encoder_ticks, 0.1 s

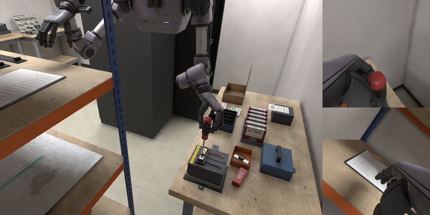R joints 38 23 123 -155 106 -170, 536 -224 543, 26 -1 -97, 97 5 26, 96, tips 15 -12 123, 26 105 124, 5 106 125, -16 106 122, -40 102 103. L joints -1 8 110 -25 -78 89, 484 392 274, 47 -9 -88, -20 -98 0, 24, tips 17 -26 124, 22 -67 125, 5 -65 124, -12 -43 56, -28 -41 51. Torso joints 749. Base. Camera 1144 476 755, -79 -33 -52, -39 92 0
2484,2312,3444,283,3259,117,96,15,-12,123,26,105,124,5,106,125,-16,106,122,-40,102,103,2040,2135,3303,1759,1164,3059,24,17,-26,124,22,-67,125,5,-65,124,-12,-43,56,-28,-41,51,749,0,0,2048

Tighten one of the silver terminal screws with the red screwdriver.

2485,2312,3445,282,3260,116,96,15,-12,123,26,105,124,5,106,125,-16,106,122,-40,102,103,1957,2335,3360,2099,1318,2866,10,20,-62,109,20,-46,118,5,-49,117,-12,-43,56,-28,-41,51,749,0,0,2048
